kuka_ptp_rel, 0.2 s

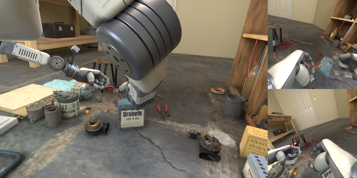R joints 39 27 -96 71 18 26 86, 340 92 198, -33 81 -48, 85 48 22, 10, tips 15 29 125, 15 64 125, 6 44 74, -10 40 66, -22 39 60. L joints -43 9 0 109 21 -8 48, 307 163 176, 49 -58 -65, -77 -64 -1, 0, tips 17 -37 106, 22 -53 108, 7 -45 63, -10 -43 56, -22 -42 51. Torso joints 21. Camera 116 -474 441, 43 83 -37, 89 -44 4

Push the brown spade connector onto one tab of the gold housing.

R: PTP_REL {A1 -0.04, A2 -0.04, A3 0.03, A4 0.02, A5 0.00, A6 -0.07, A7 -0.04}
L: GRIP(0.6)
